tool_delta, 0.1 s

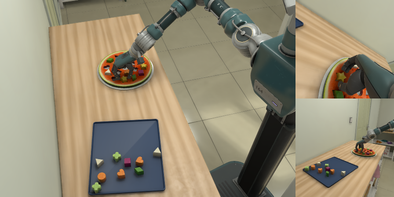R -117 1022 1073, 0 100 -1, -100 0 1, 33, tips 15 23 124, 23 71 125, 6 71 125, -10 40 61, -22 39 56. Base. Camera 1067, 0 74 67, 100 0 0

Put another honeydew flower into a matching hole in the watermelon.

R521499477500500498499t500500500i500499500m500499500r500500502l500500502 B500500500
